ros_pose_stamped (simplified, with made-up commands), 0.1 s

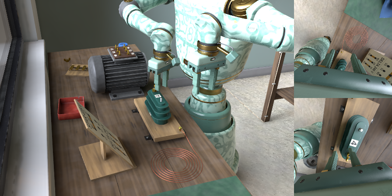R 378 136 145, -1 -1 -100, 95 32 -1, 35. L 383 399 258, 0 0 -100, 100 1 0, 52. Base. Camera 966 1073 716, -42 -76 -49, -87 49 0
right_pose: {position: {x: 0.3779, y: 0.1362, z: 0.1453}, orientation: {x: -0.585, y: -0.811, z: 0.004, w: 0.000}}
right_gripper: {position: 0.0353}
left_pose: {position: {x: 0.3826, y: 0.3994, z: 0.2576}, orientation: {x: 0.705, y: 0.709, z: 0.000, w: 0.002}}
left_gripper: {position: 0.0518}
base: {forward: 0.0000, left: 0.0000, turn_left: 0.000}

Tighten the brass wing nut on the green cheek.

right_pose: {position: {x: 0.3926, y: 0.1250, z: 0.1449}, orientation: {x: -0.574, y: -0.819, z: 0.000, w: 0.001}}
right_gripper: {position: 0.0360}
left_pose: {position: {x: 0.3829, y: 0.3995, z: 0.2574}, orientation: {x: 0.705, y: 0.710, z: 0.000, w: 0.002}}
base: {forward: 0.0002, left: -0.0001, turn_left: 0.000}
